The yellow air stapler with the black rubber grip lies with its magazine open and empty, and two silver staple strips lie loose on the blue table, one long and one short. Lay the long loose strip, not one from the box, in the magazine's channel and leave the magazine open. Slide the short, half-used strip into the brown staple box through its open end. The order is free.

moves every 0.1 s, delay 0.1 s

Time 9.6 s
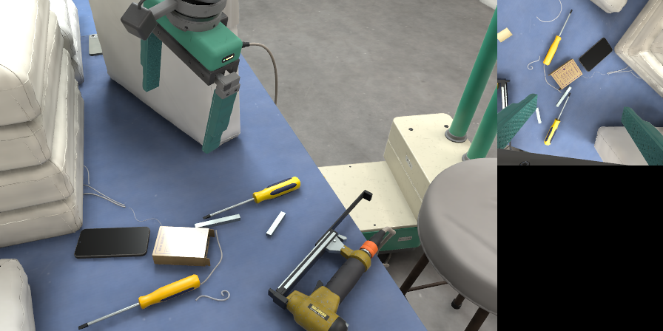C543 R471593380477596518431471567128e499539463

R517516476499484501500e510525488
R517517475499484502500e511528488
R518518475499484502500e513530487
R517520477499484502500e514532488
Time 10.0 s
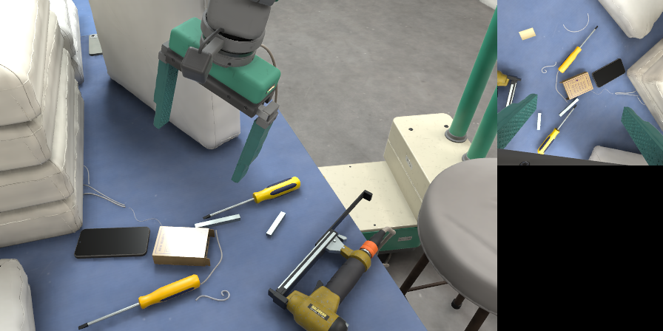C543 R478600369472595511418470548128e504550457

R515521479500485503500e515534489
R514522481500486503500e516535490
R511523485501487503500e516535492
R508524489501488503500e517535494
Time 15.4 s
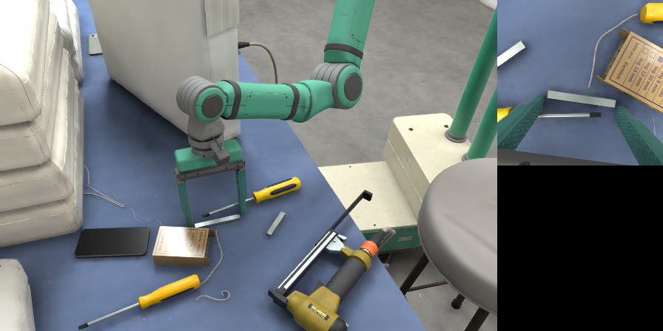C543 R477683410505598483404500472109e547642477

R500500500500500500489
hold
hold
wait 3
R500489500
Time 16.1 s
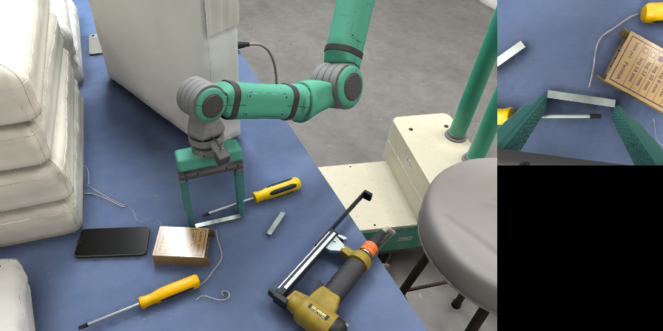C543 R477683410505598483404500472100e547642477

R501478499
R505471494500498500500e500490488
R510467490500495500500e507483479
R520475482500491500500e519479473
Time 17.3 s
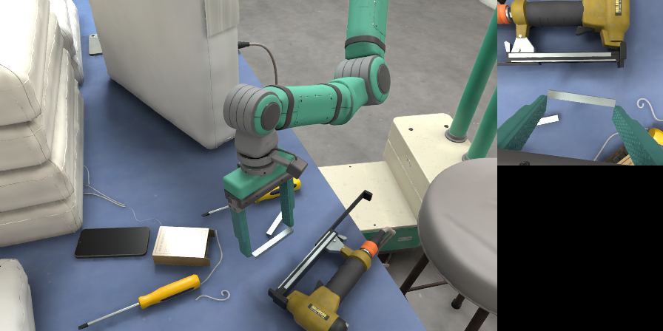C543 R505670383510599487426499433100e558630462

R511519490499492500500
R506513495499495500500
R502505498
hold
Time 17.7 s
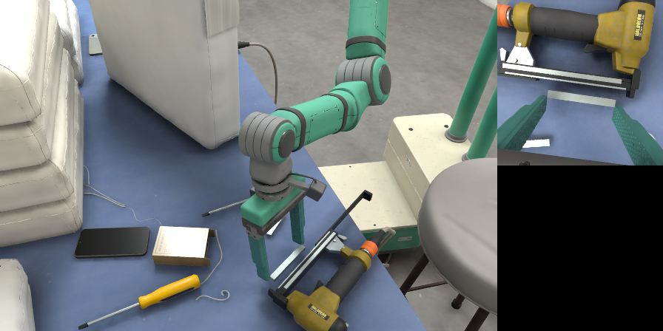C543 R511678378512599488435498424100e559630463

hold
hold
hold
R504499497
R507499494
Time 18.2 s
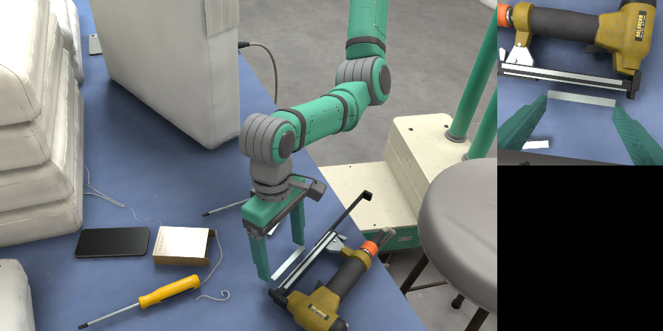C543 R511678378512598487435498424100e559631463

R508500493
R506500494500500499500e505496496
R505500495497500497500
R504501496494500494500
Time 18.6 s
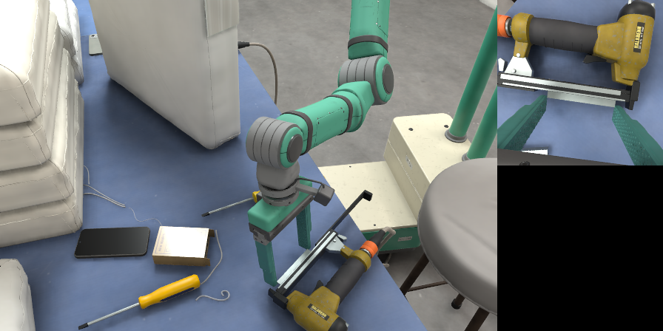C543 R514678376513598487435498424100e560629462

R503501498493500492500
R502501498493499491506
R501501499495500494500
hold
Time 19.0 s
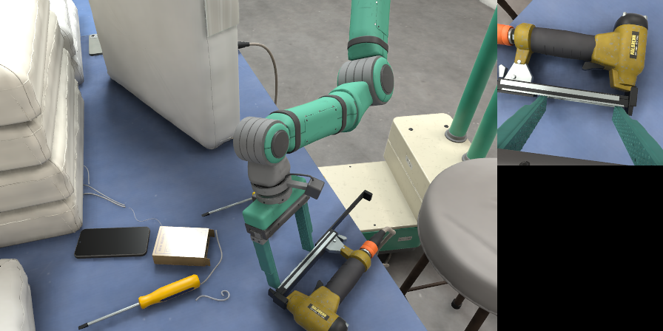C543 R516679374523595478436498423106e560631463

hold
hold
hold
R497500503
R494501506500499500474
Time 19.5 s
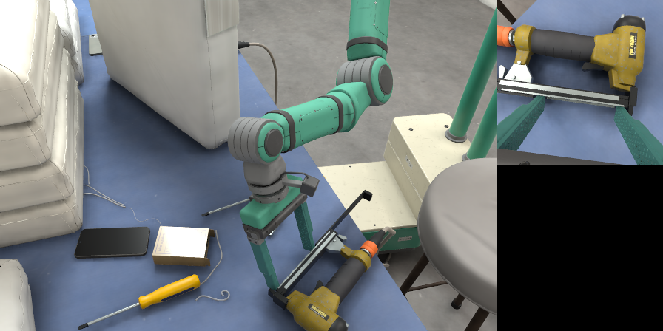C543 R516679374525594477435498424106e560631463

R495501504
R498500501500500500500
hold
hold
R502500498
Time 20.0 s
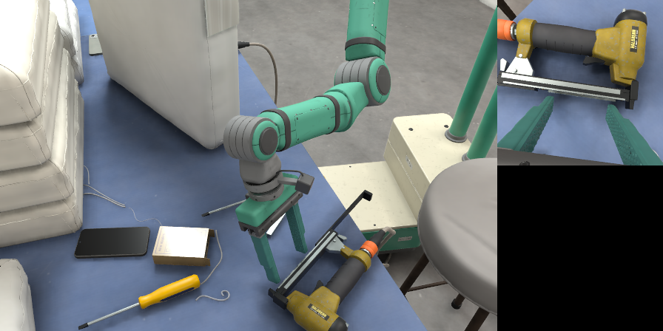C543 R514679376525594477436498424080e559632464

R504500497
R504500497
R503500497
R502500498
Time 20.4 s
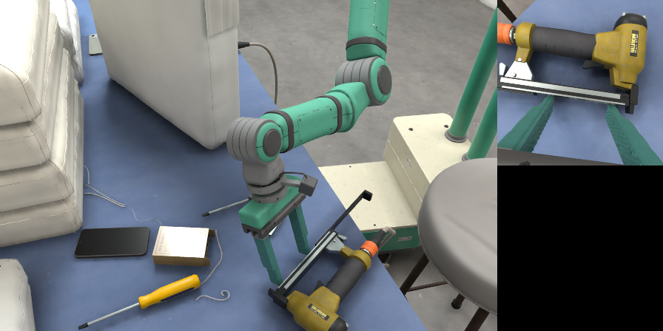C543 R515679375525594477436498424080e559631464

hold
hold
hold
hold
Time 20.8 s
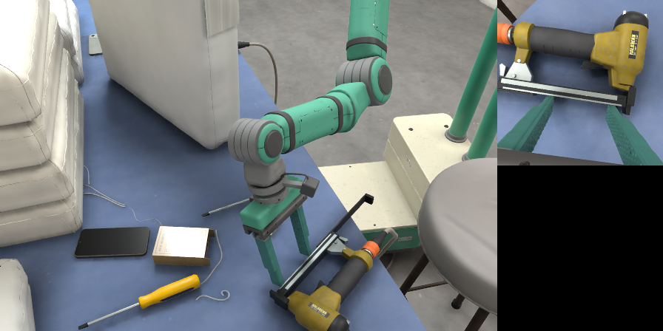C543 R516679374525594477436498424080e559631463

hold
hold
hold
R493495507500501500500
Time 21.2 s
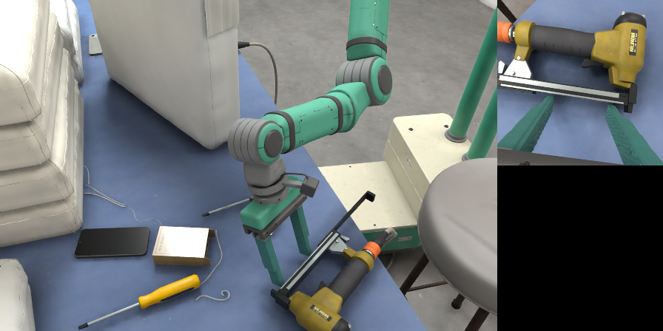C543 R516679374525594477436498424080e559631463

R486490514500503500460
R489486516501509499460
R497484515502515499460e512505503
R500488514501517500482e517508506
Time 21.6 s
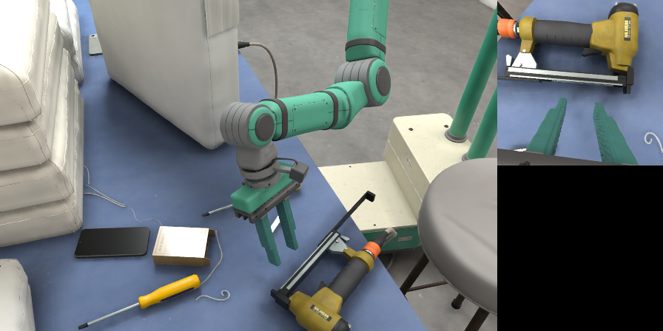C543 R512674380523594475428499431040e559633465

R501494515501517500500e517511509
R501498516501518500500
R501499515501518500500
R501500515501518500500
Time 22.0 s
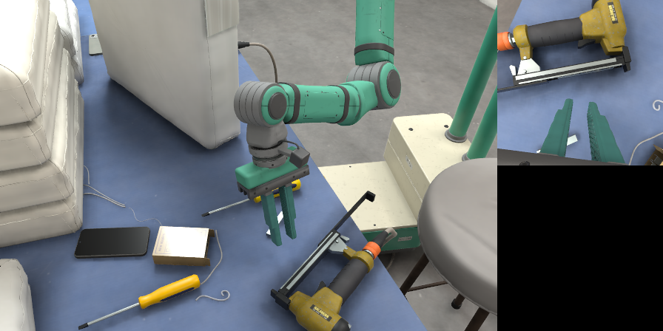C543 R512672387515594470412500453023e567637469

R501500516501518500500
R501500516501517500500
R501500515501517500500e516508510
R501500515501518500500
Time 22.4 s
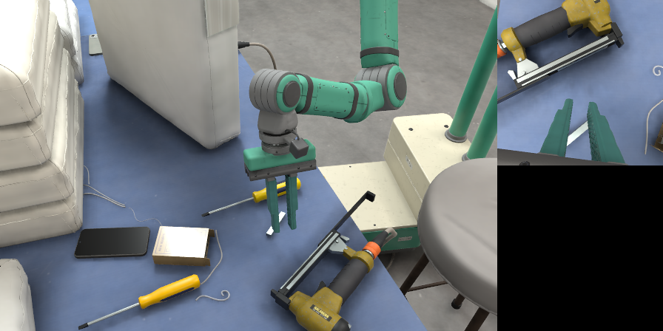C543 R512672394507594468402500479023e573643475

R501500516501518500500
R500500516501518500500
R501500515500517500500
R501501516501517500500e513506510
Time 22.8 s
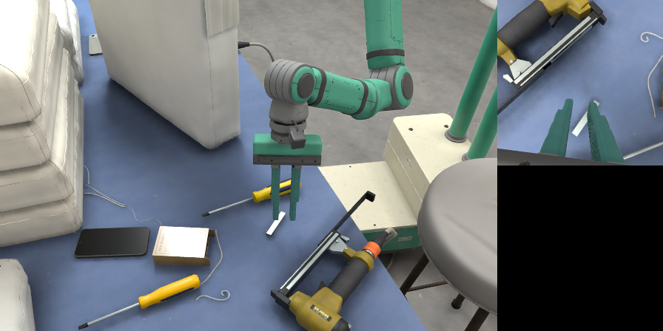C543 R513672401498595468400500507023e579646480

R501501516501518500500e513504509
R501502515501518500500e512505510
R501503515501517500500
R501504514501516500500
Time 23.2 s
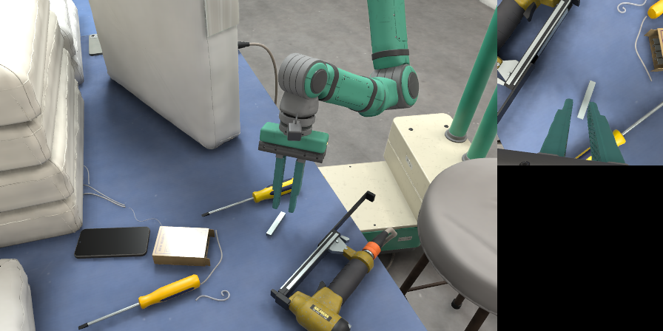C543 R513672408489595470406500534023e585649485

R501504512501515499500
R500502507500509500500
hold
hold
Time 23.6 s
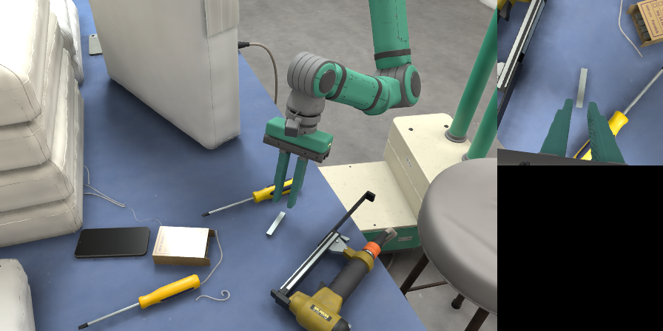C543 R513674412484595473413500550023e588651489

R501500500
R501501500
R500507500
R500513500
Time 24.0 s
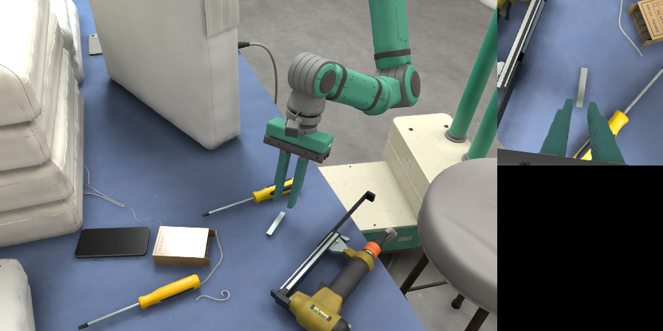C543 R514674412484595473413500550023e588651490

R500514500
R500513500e501502504
R500511500
R500509500
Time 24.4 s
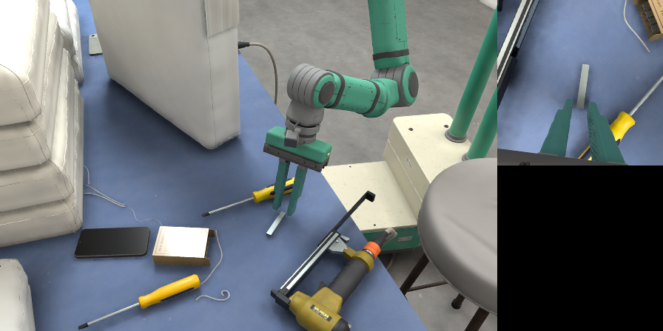C543 R514680412484595473413500550023e587653493

R500506500
hold
hold
R500500500500500499486
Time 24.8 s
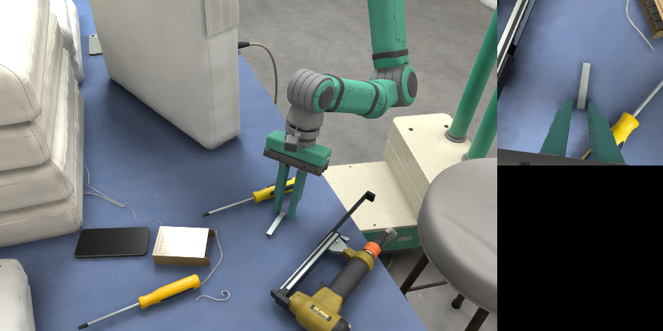C543 R514682412484595473413500550023e587653494

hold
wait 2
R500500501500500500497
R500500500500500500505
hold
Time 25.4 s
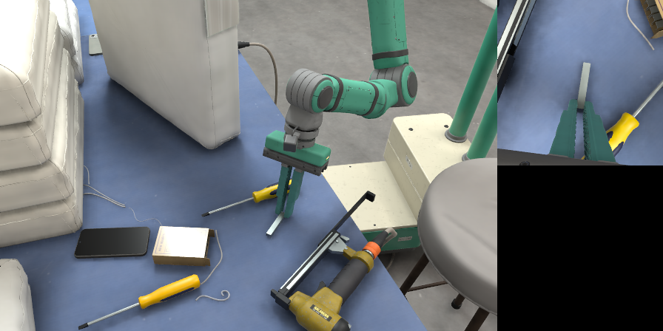C543 R514682412485595473413500550010e587653494

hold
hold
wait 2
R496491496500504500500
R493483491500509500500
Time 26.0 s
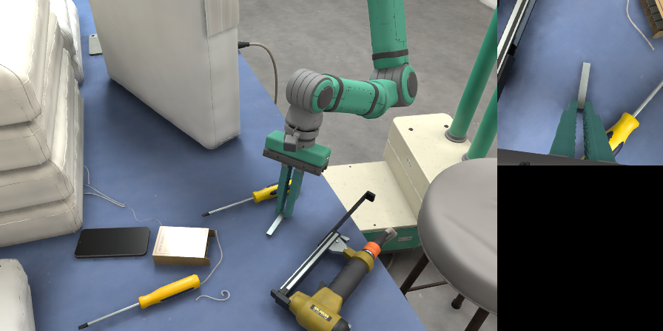C543 R513682412485595473414500550010e587653494

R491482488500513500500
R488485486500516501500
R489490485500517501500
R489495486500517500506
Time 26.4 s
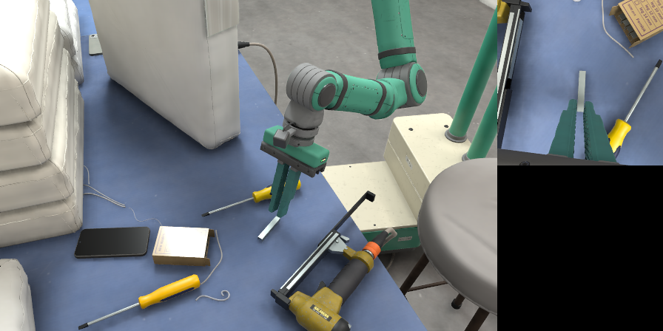C543 R509675406479595477426500568006e589647484

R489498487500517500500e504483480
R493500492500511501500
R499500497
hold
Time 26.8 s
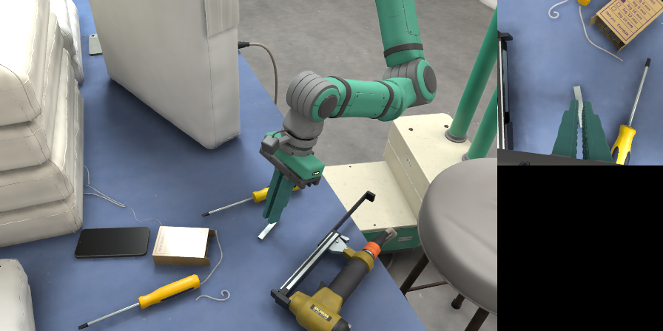C543 R506674401475595482441500581007e590640476

R500500500500500500516
R502500504500496500500
R506500509500488500500
R509501513500483500500
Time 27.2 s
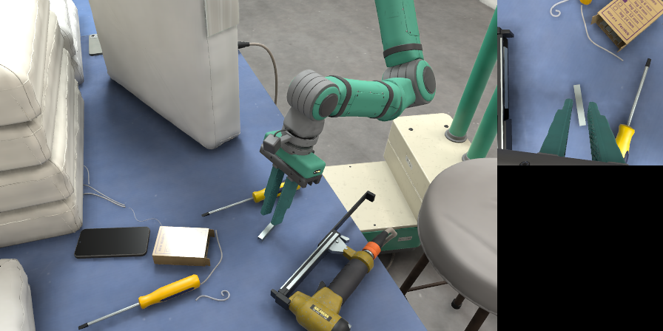C543 R506674402476595481437500578023e590641477

R510502515500482500500
R508507512500486500500
R505515507500491499500
R502518503500496499500
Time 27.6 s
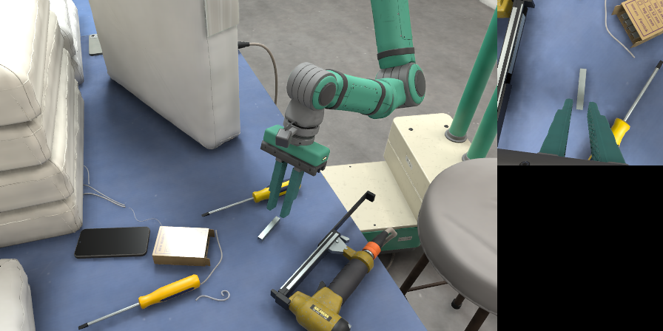C543 R510677408481595475421500561023e589648485

R500515501e501504506
R500510500
hold
hold
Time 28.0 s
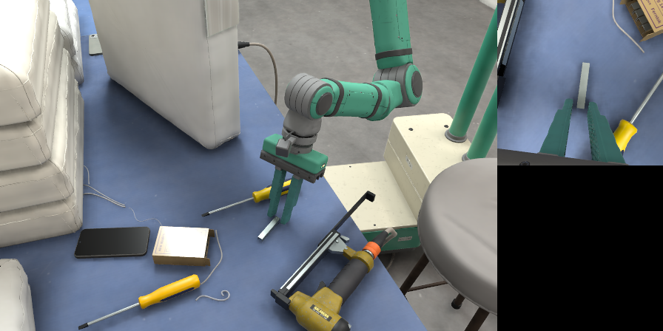C543 R510682408482595475419500559023e588650489

R500499500500500500485
hold
hold
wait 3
R496491495500504500500
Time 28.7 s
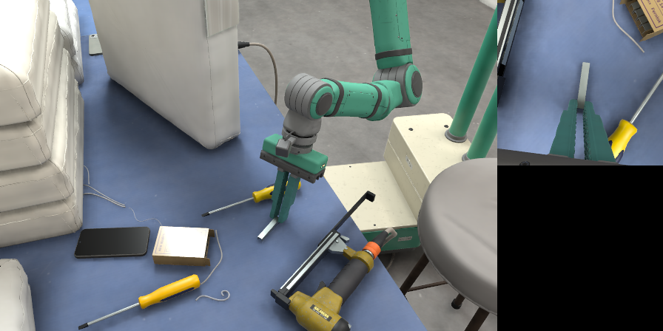C543 R511682408482595475419500559010e588650489

R493483490500509500500
R491482488500514500500
R489485487500517500500
R489490486500517501500
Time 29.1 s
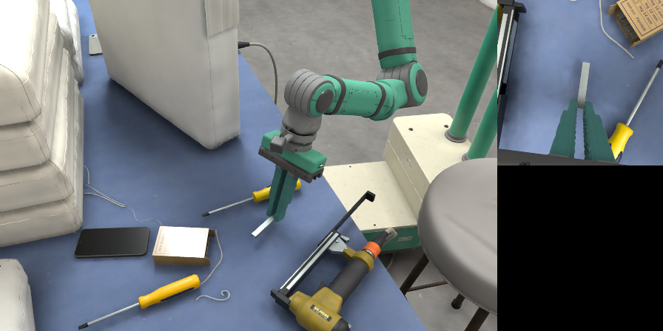C543 R508677405479595478428500569010e589645482

R489496486500517501500e503483480
R491499486500517500500
R491499487500517500500
R490499488500517501500
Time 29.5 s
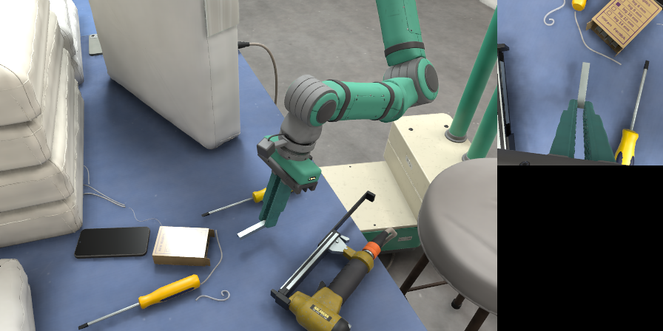C543 R503674398474595484449500586010e589637472

R490500487500517501500
R490502487499517500500
R491503488499517500500
R491505489500518500500
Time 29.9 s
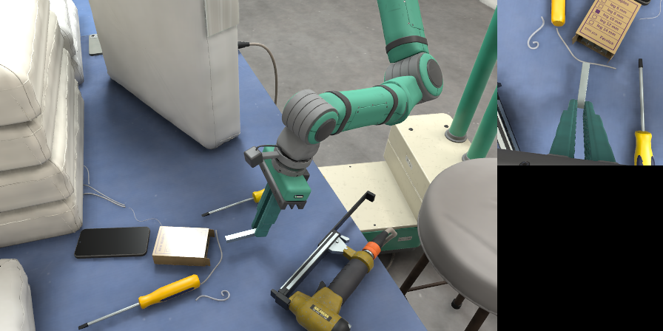C543 R499675393470595492473500596010e587630465

R492507489500517500500
R492508490500515500500e491485487
R493506491500513501500
R497504495499508500500
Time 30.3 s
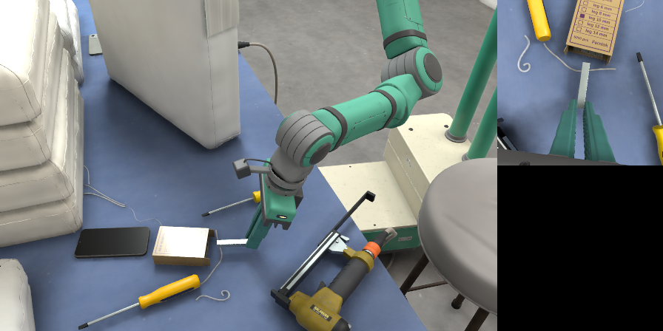C543 R495678388469595500499500600010e582623458

hold
hold
hold
R494500500
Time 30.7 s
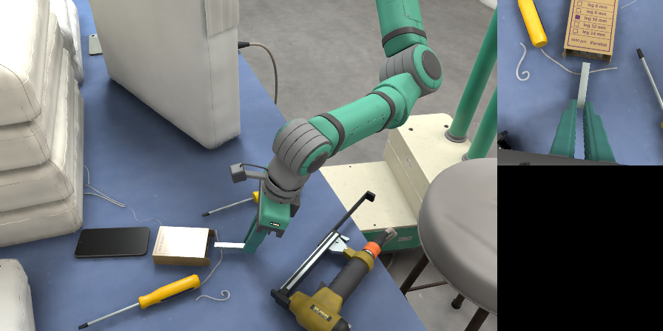C543 R494679386469595501506500600010e581622456

R487500501
R484499501
R482499501
R477500502
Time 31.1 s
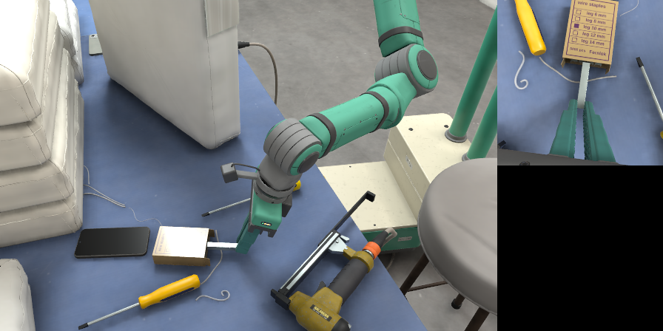C543 R490679387469595501506500600010e578621456

R473500502
R476500501
R483501501500500500507
R491500501
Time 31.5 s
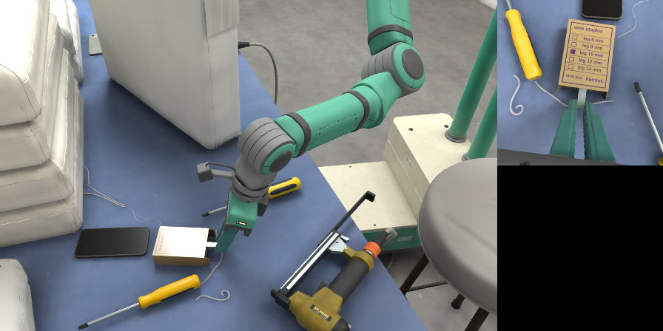C543 R479679387470595502506500600010e570619454

hold
R500500500
hold
hold
hold
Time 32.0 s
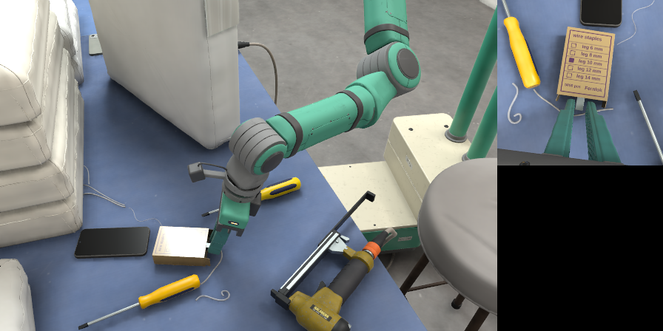C543 R477679387469595502506500600017e568619453

R504502500501500506500e512506504
R508504500501500511500
R510505499501500512500
R507504499501500510500
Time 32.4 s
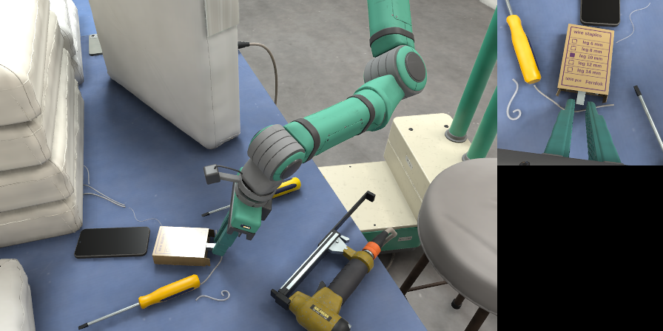C543 R479680387460592503506500600017e573622456

R505502499500500506500
hold
hold
R499500500500500500483
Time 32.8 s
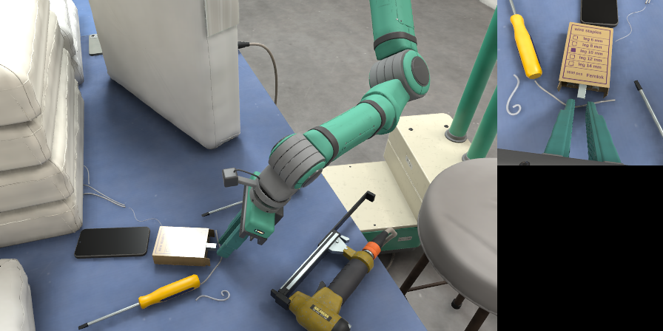C543 R481681387453588503506500600017e577626459

hold
hold
hold
hold
R494500501
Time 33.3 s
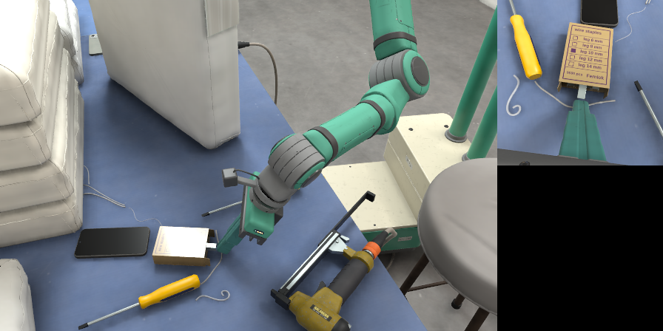C543 R481681387453588503506500600000e577626459

R488500501
R487501501
R489500501
R492500501
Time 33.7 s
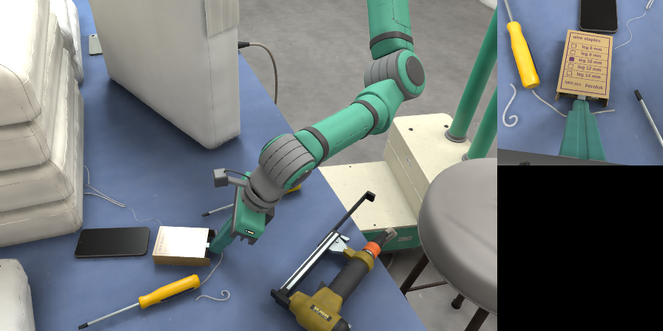C543 R476681387453588503506500600000e574625458

hold
hold
hold
R510495499
R519488499500500500540
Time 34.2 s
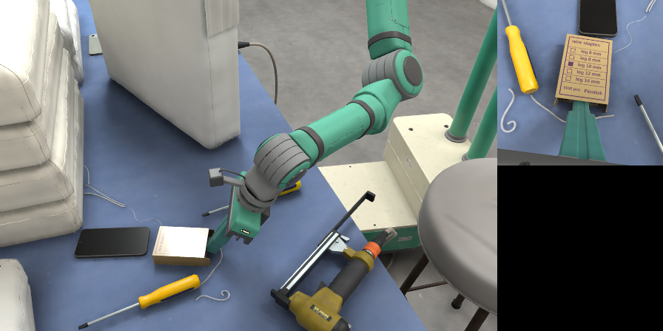C543 R475681388453588503506500600000e573625458

R523477498500500500540e519495498
R522469499500500500540
R518471499500500500540
R510480500501500499540
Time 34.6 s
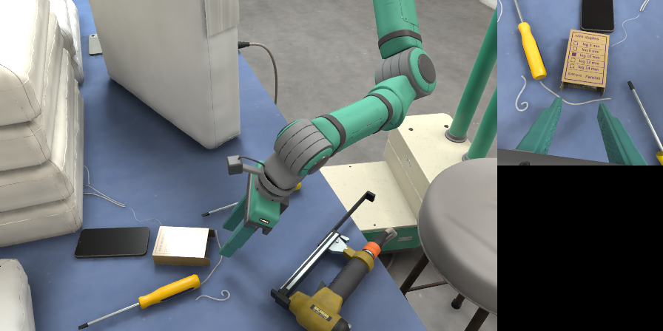C543 R484672387453588502506501600056e580624458

R504490500501500499540
R501497500500501500532
hold
hold
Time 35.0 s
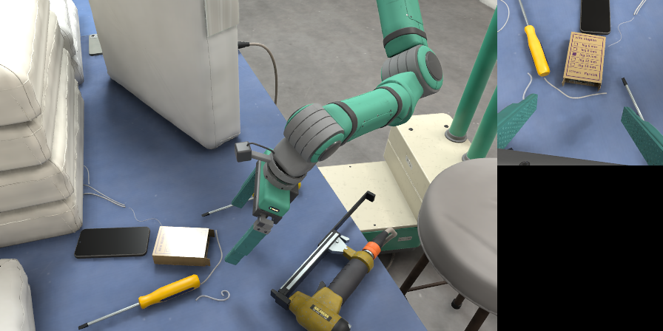C543 R487666387453588503506500600128e582623457

hold
hold
hold
hold
